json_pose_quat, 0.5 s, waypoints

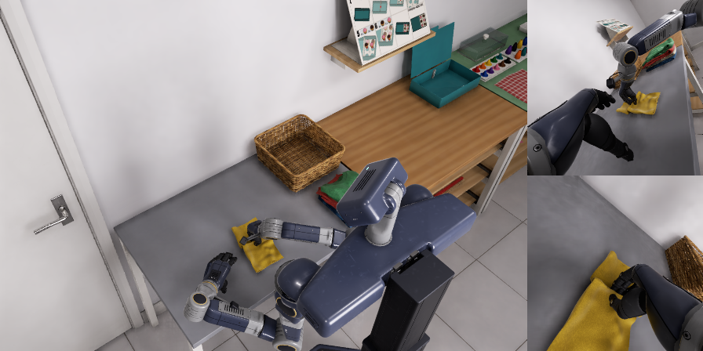R 527 34 814, -2 0 -100, 99 -16 -2, 2, tips 17 46 120, 21 62 124, 4 64 124, -12 62 121, -28 64 109. L 406 234 935, 28 -42 -86, -50 71 -50, 96, tips 15 9 124, 21 -103 125, 4 -103 126, -12 -104 122, -27 -100 104. Base. Camera -398 676 2389, 55 -41 -73, -60 -80 0
{"right": {"position": [0.527, 0.034, 0.814], "rotation": [0.008, -0.760, -0.649, 0.008], "gripper": 0.002, "thumb": [0.017, 0.046, 0.120], "index": [0.021, 0.062, 0.124], "middle": [0.004, 0.064, 0.124], "ring": [-0.012, 0.062, 0.121], "little": [-0.028, 0.064, 0.109]}, "left": {"position": [0.406, 0.234, 0.935], "rotation": [0.076, -0.290, 0.921, -0.250], "gripper": 0.096, "thumb": [0.015, 0.009, 0.124], "index": [0.021, -0.103, 0.125], "middle": [0.004, -0.103, 0.126], "ring": [-0.012, -0.104, 0.122], "little": [-0.027, -0.100, 0.104]}, "base": [0.000, 0.000, 0.000]}

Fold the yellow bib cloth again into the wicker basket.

{"right": {"position": [0.525, 0.034, 0.822], "rotation": [0.011, -0.760, -0.649, 0.014], "gripper": 0.000, "thumb": [0.016, 0.048, 0.119], "index": [0.021, 0.058, 0.123], "middle": [0.004, 0.063, 0.124], "little": [-0.028, 0.064, 0.110]}, "left": {"ring": [-0.012, -0.103, 0.122], "little": [-0.028, -0.102, 0.104]}}
